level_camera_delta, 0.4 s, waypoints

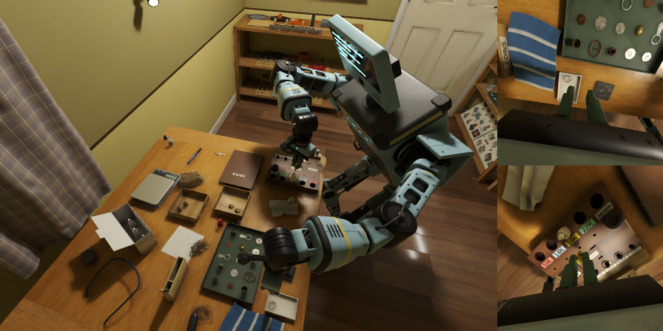R 198 759 730, -1 100 -1, -69 0 72, 11. L 68 744 256, 1 100 0, 34 0 94, 24. Base. Camera 843, 0 72 69, 100 0 0

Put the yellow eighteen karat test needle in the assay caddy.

R500500500500500500497 L493559465500494501500 B500500500
